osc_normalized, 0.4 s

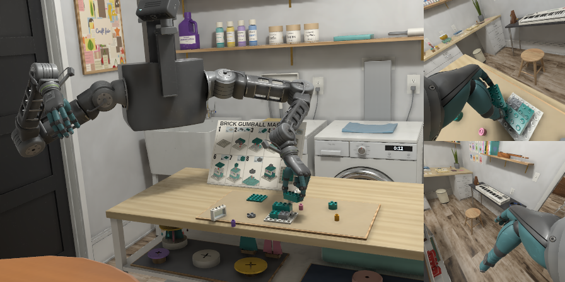R 380 -382 393, 11 41 -91, 97 -26 0, 96, tips 15 -12 123, 21 106 124, 4 106 125, -13 107 122. L 521 311 94, 7 -22 -97, -95 -32 0, 39, tips 15 -9 125, 15 -82 125, 7 -44 63, -10 -42 56. Base. Camera 1935 -416 645, -93 29 -21, 31 95 -7

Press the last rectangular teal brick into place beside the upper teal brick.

[0.000, 0.000, 0.000, 0.000, 0.000, 0.000, -1.00, 0.000, 0.000, 0.000, 0.000, 0.000, 0.000, 0.000, 0.000, 0.000, 0.000, 0.000, 0.000, -0.043, -0.193, -0.024, 0.002, -0.004, 0.431, 0.50, 0.000, 0.000, 0.000, 0.000, 0.000, 0.000, 0.000, 0.000, 0.000, 0.000, 0.000, 0.000, 0.000, 0.000, 0.000]
